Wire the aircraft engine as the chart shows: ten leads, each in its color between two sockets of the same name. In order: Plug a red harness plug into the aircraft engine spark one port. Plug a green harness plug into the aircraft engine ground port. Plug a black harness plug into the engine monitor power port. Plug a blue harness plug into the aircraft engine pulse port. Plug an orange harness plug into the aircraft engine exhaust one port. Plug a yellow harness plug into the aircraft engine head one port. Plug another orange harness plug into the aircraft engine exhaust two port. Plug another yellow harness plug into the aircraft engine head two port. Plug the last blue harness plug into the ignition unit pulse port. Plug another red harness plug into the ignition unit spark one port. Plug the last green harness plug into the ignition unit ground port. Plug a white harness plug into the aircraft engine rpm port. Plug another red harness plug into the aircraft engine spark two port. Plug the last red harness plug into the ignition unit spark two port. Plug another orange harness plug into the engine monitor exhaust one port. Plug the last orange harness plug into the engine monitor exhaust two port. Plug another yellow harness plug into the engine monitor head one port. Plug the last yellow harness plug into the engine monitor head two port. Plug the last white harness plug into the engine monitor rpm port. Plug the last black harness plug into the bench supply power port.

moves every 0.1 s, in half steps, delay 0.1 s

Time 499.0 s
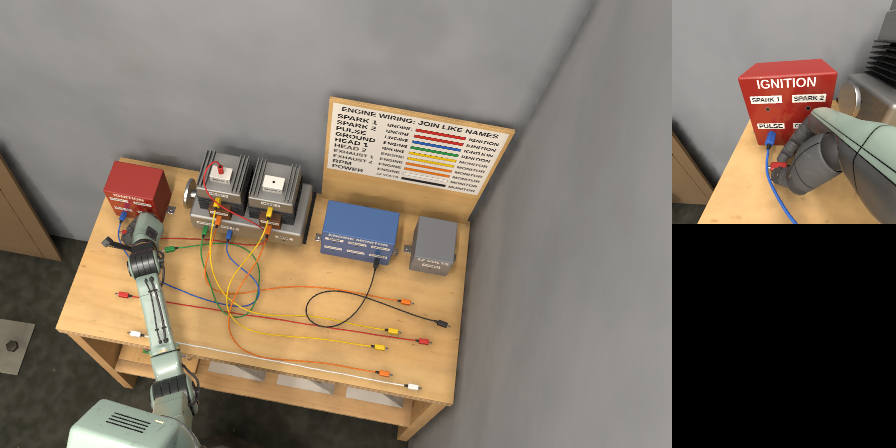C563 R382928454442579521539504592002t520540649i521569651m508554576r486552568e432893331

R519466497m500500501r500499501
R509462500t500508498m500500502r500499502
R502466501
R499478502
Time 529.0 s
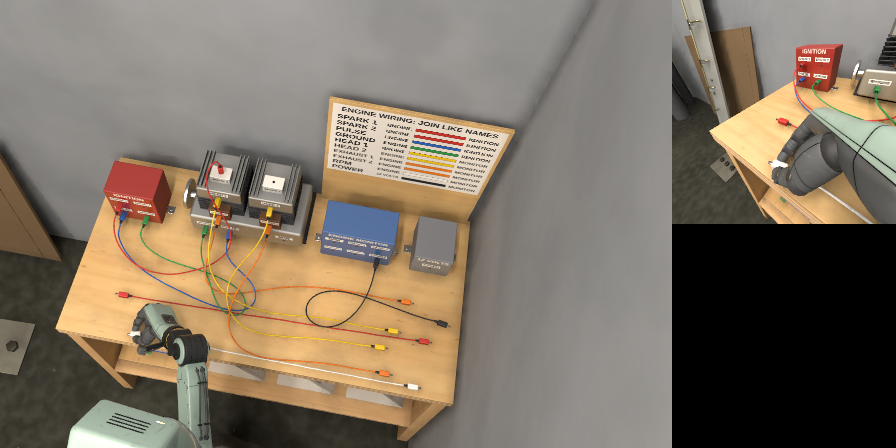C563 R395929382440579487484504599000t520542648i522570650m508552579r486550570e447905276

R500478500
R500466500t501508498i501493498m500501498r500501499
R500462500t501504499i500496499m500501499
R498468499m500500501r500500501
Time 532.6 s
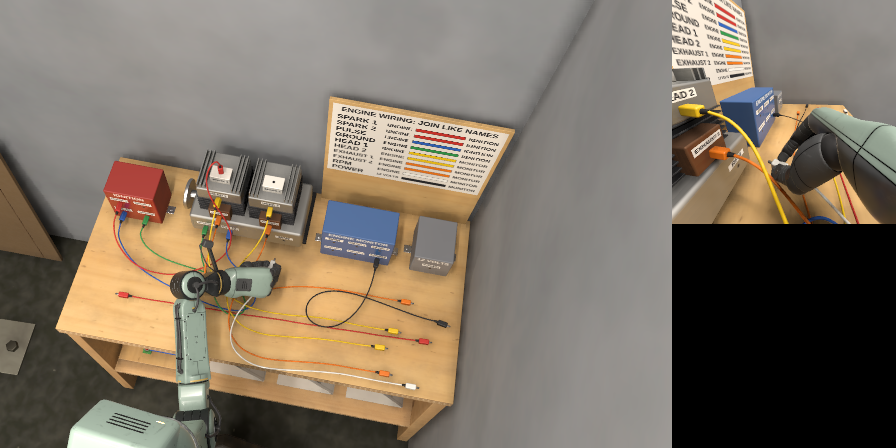C563 R484916428533576557594483469000t522544648i521570650m508554576r486552568e443899319

R510518542
R505506528
R503502523t503531487i506468485
R505500519t504524491i505475490m500500499r500500499
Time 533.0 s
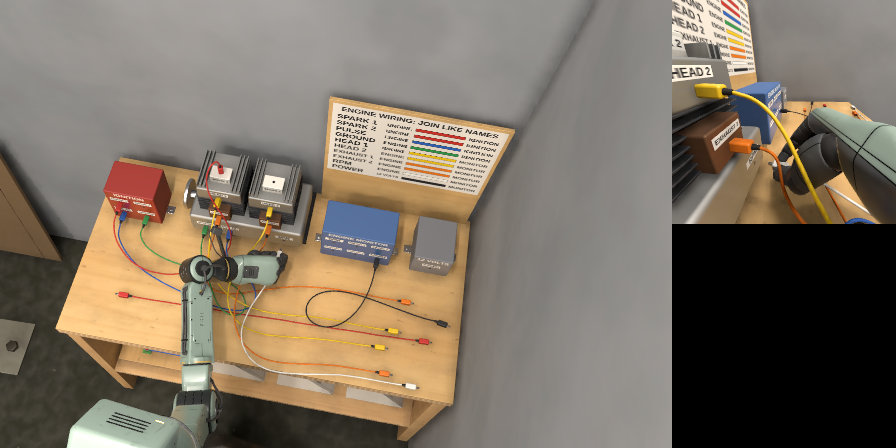C563 R486919437534576556593482468000t518544648i521570650m508554576r486552568e443896327

R503500512t504516495i503482494m500500498r500501498
Rt505514496i497484494m500500499r500500499
hold
Ri500483494m500500501
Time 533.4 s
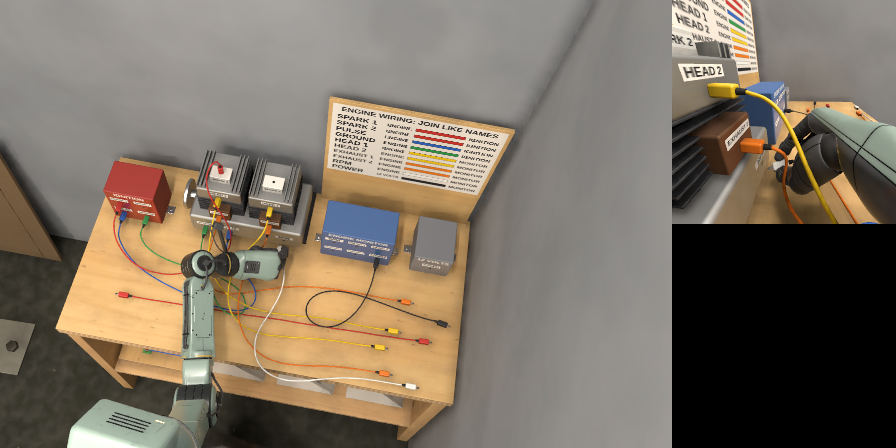C563 R487919439533576556593482468000t515544648i524569650m508554574r486552566e443895328

Rt506516495r500500501
hold
hold
R500500500502504501500
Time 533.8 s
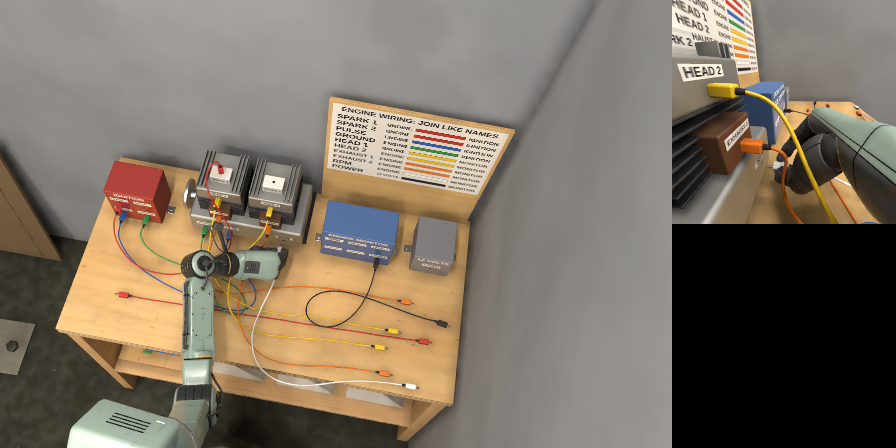C563 R487920439533576556593482468000t516543648i523570651m508554575r486552567e443895328

R499500502503508499500
R500502504504514500500
R499502506504516500500
R499500506505514498500
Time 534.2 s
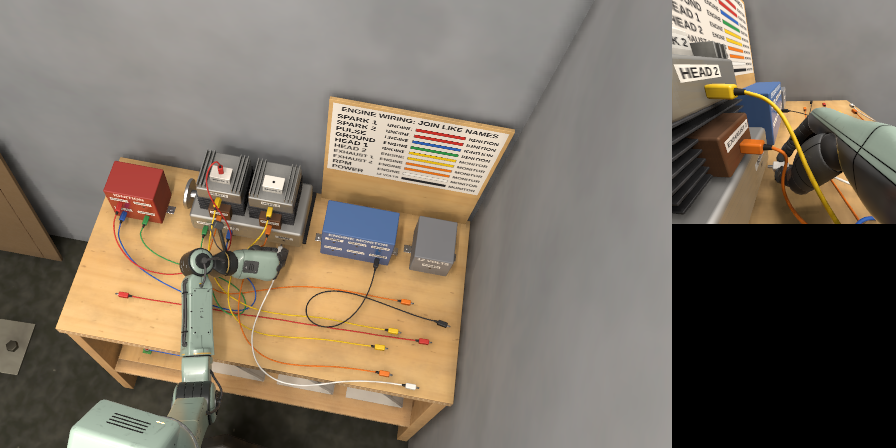C563 R487920439538574556590483461000t516543648i523570651m508554575r486552567e443893332

R502500505505512498500
R502500510503508499500
R503500514499504502500
R504500517
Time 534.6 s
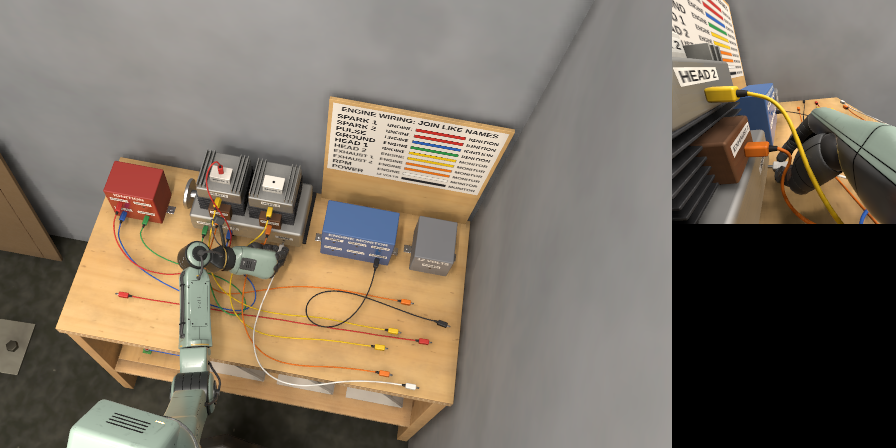C563 R487920441543572555587483454000t516543648i523570651m508554575r486552567e442891336

R503500514
Rt506518494i502480492m500500501
Rt506522493i502477491
Rt507525491i504474489
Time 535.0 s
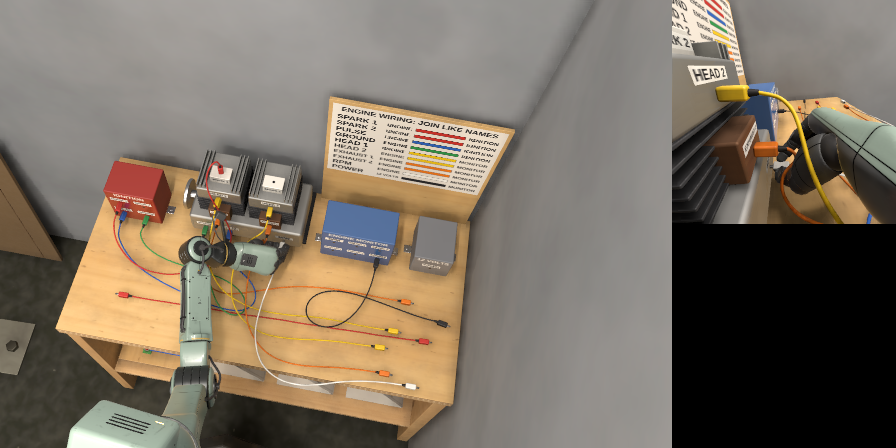C563 R488920443543573554587484453000t515544648i522570651m508554576r486552567e442890338

Rt508529489i506471487
Rt508532486i506467484
Rt509535484i508464482
R503500508500498500500i507464482
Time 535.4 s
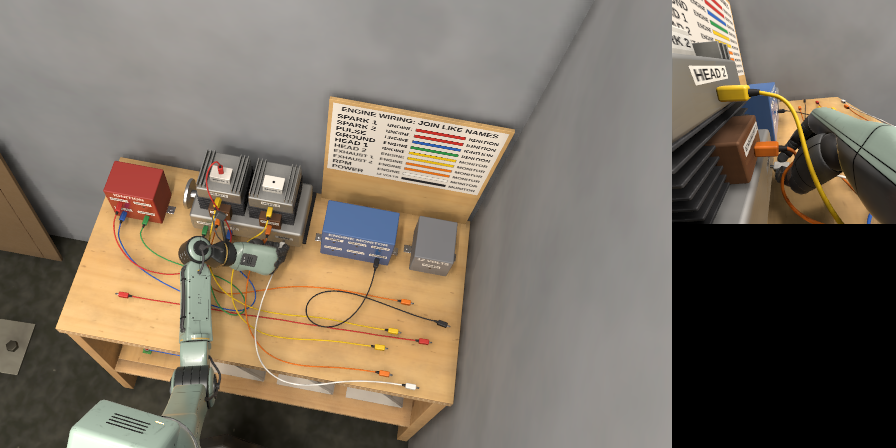C563 R488920443542573554587484453000t515544648i522570650m508554576r486552567e442890338

R503500512500496500500
R503502514
R503502519
R502502520
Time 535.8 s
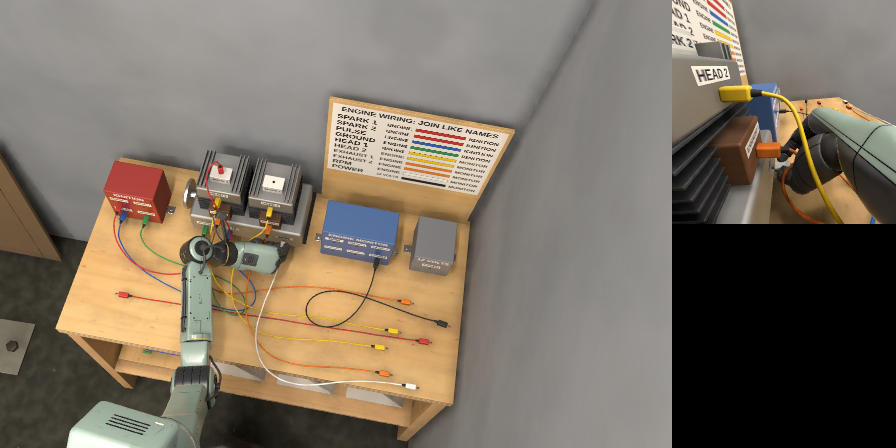C563 R488920444542573555587483454000t513546647i522570651m508554576r486552567e442889339

R502504520
R501504518500498500500
R499502513
R498502506
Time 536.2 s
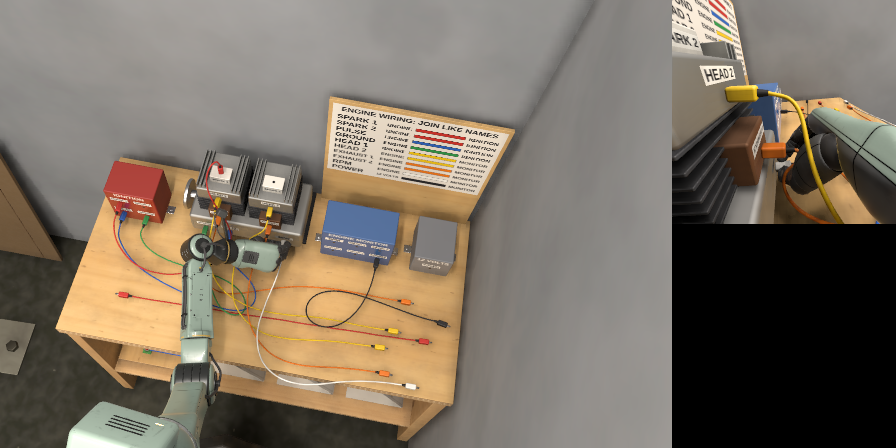C563 R488919445542572554587483454000t511546647i522570651m508554576r486552567e442889340

R498504499
R496504498
hold
R497502501
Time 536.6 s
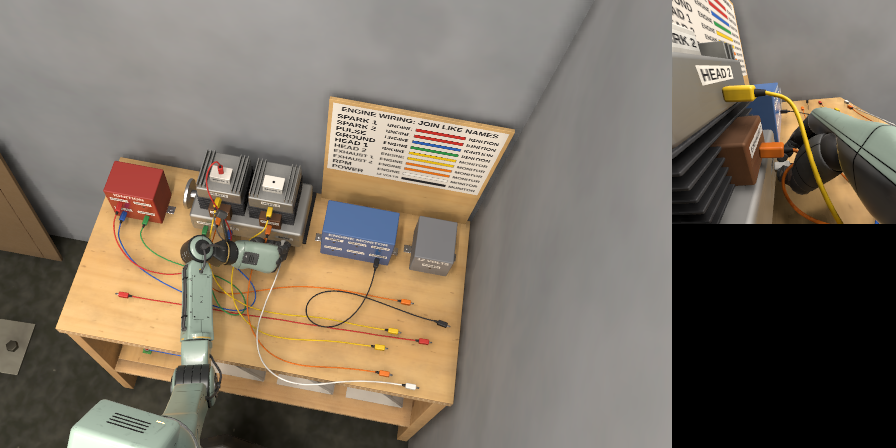C563 R488920445542572555588483455000t513546647i522570651m508554576r486552567e442889338

hold
Rt510533486
Rt509524491i504473488m500500502r500498503
Rt508505498i501491496m500498508r500498506
Rt506493501i498505499m500499509r500496509
Rt506491502i498506500m499500507r500497508
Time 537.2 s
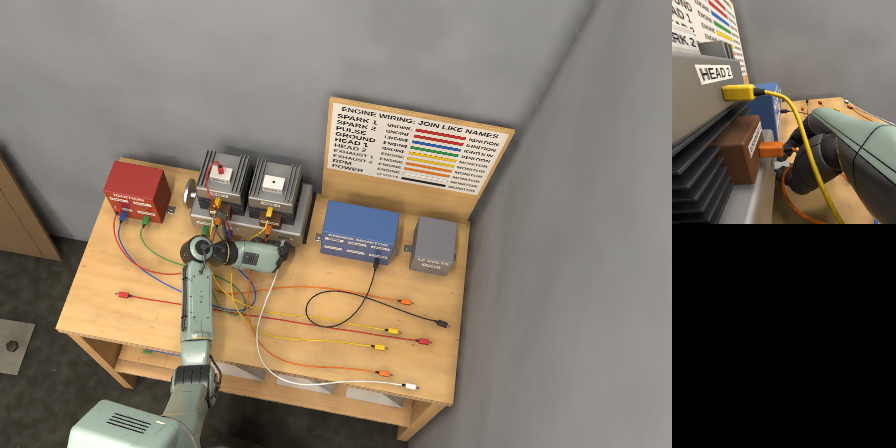C563 R488920444542572555588483455000t516542648i522571650m508553583r487549574e442890338

Rt505492501i498506500m499500506r500499506
Rt504492501m500499504
Rt504493501i499501500m500500502
Rt504493501m500500501
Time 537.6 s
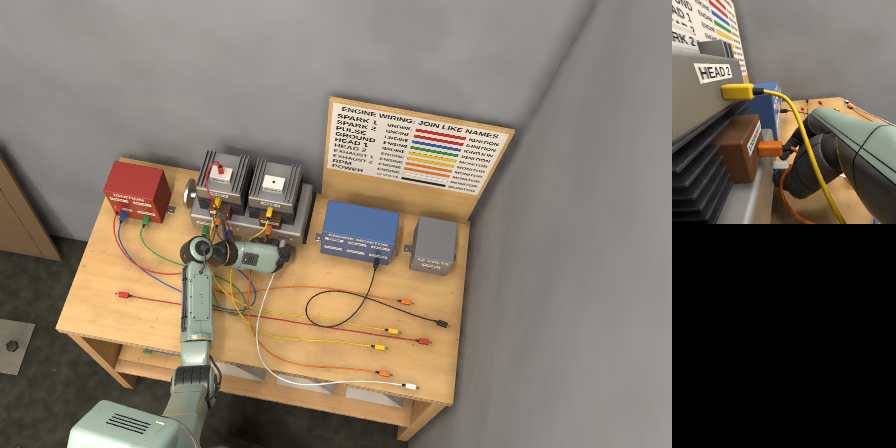C563 R488920444542573555588483455008t518538648i521577650m508553589r486548579e442890338

Rt505494502i500499500
R497498501t505493502
R491486490
R483470475
R483446458498498499500
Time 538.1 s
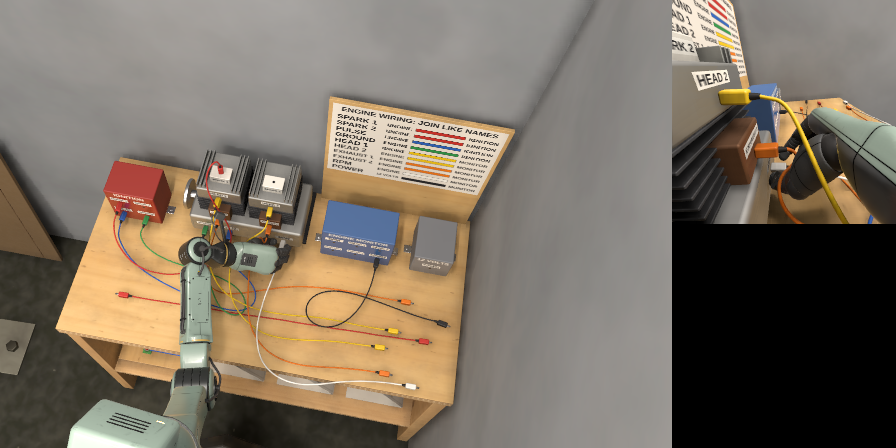C563 R486917441541573555588484455014t522531649i521576650m508553589r486548579e442891335

R492424448493494497500t501501500
R517406460487488494500t500502500
R544394478482482492500t499503500
R558390488478480490500t499504500
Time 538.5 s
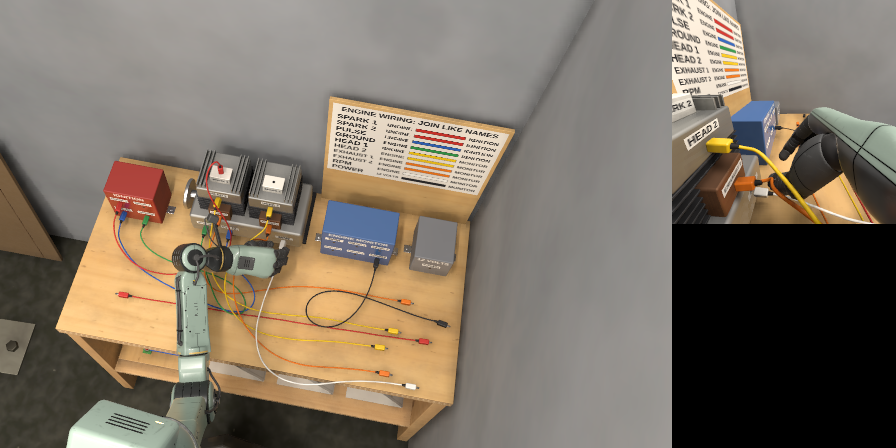C563 R489897433539576552591476466013t522532650i521576650m508553589r487548579e443894330

R561392489478478490500t498504499
R562394488479478489500
R565394487477478488500
R567398486475476487500
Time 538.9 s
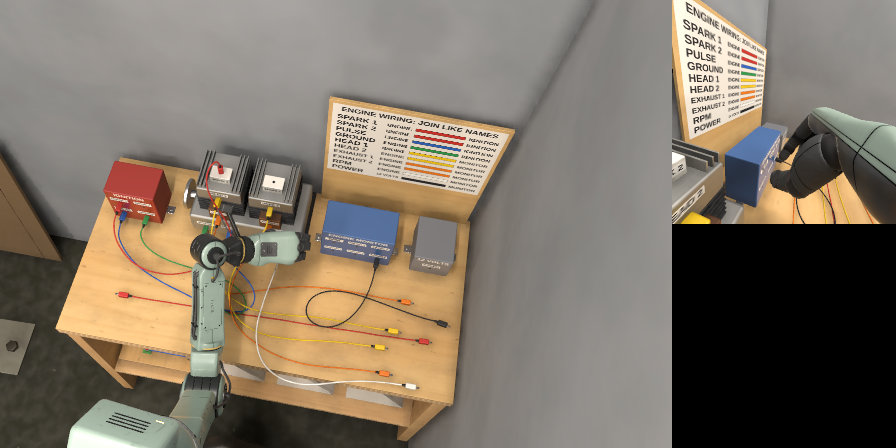C563 R503873430537582544593465487009t520536649i521576650m508553589r487548579e450891336

R572400485474474489500
R575404482472472488500
R581410479470470485500
R587424475468468484500
